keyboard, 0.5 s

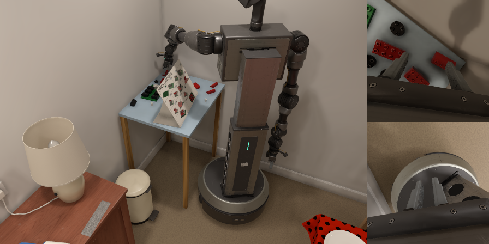R 629 1591 1443, 1 99 -16, -38 -15 -91, 20. L -155 1180 2093, -29 95 7, 6 -6 100, 77. Base. Camera 2042, 0 63 77, 100 0 0

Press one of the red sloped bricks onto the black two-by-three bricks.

L> d9 r3 w33 i1 e13 j3
